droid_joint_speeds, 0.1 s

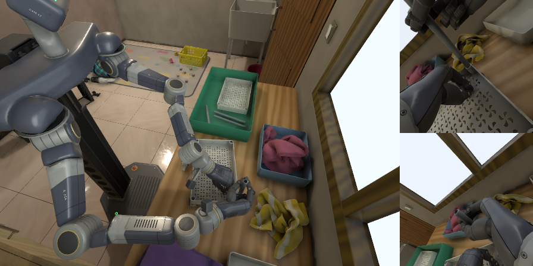R joints 57 61 -72 67 127 -37 15, 662 -223 218, 22 96 -15, 97 -23 -6, 0, tips 18 46 121, 28 52 125, 9 53 124, -10 43 56, -22 42 51. L joints -20 76 -88 43 37 -58 70, 611 -191 61, 13 -4 -99, -98 16 -14, 0, tips 15 -46 123, 24 -54 126, 7 -54 126, -10 -41 62, -22 -39 57. Torso joints 573. Base. Camera 547 -509 788, -7 64 -76, 99 12 1

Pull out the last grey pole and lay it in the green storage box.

[-0.04, -0.02, 0.01, -0.03, 0.00, 0.02, -0.03, 1.00, -0.002, -0.052, 0.005, 0.003, 0.045, 0.004, 0.000, 0.038, 0.003, 0.002, -0.005, 0.016, 0.000, 0.000, 0.000, 0.03, 0.08, -0.10, 0.07, 0.11, -0.03, 0.03, 1.00, 0.000, 0.000, 0.000, 0.000, 0.000, 0.000, 0.000, 0.000, 0.000, 0.000, 0.000, 0.000, 0.000, 0.000, 0.000, 0.010, 0.000, 0.000, 0.00]
